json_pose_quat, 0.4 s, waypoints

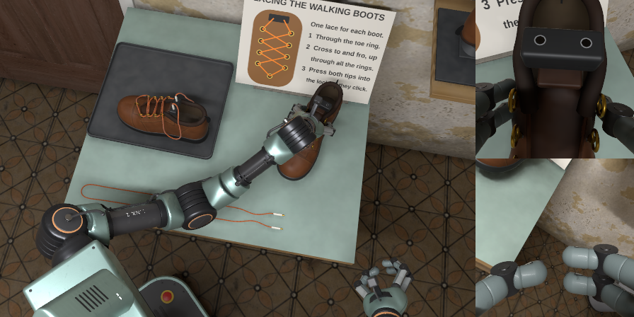R 603 -233 1018, 61 52 -60, 79 -34 51, 12, tips 0 -15 129, 12 14 131, -12 14 131. L 768 172 900, 59 25 -77, 39 -92 0, 64, tips 0 41 145, 12 -39 146, -12 -42 147. Base. Camera 228 -179 2144, 22 29 -93, 80 -60 1
{"right": {"position": [0.603, -0.233, 1.018], "rotation": [0.004, -0.684, -0.575, -0.450], "gripper": 0.012, "thumb": [0.000, -0.015, 0.129], "index": [0.012, 0.014, 0.131], "middle": [-0.012, 0.014, 0.131]}, "left": {"position": [0.768, 0.172, 0.900], "rotation": [0.066, -0.921, -0.187, -0.334], "gripper": 0.064, "thumb": [0.000, 0.041, 0.145], "index": [0.012, -0.039, 0.146], "middle": [-0.012, -0.042, 0.147]}, "base": [0.000, 0.000, 0.000]}

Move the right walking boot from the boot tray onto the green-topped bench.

{"right": {"position": [0.602, -0.233, 1.018], "rotation": [0.004, -0.683, -0.575, -0.450], "gripper": 0.011}, "left": {"position": [0.788, 0.139, 0.884], "rotation": [0.102, -0.898, -0.276, -0.326], "gripper": 0.050, "thumb": [0.000, 0.011, 0.138], "index": [0.012, -0.013, 0.141], "middle": [-0.012, -0.015, 0.142]}}
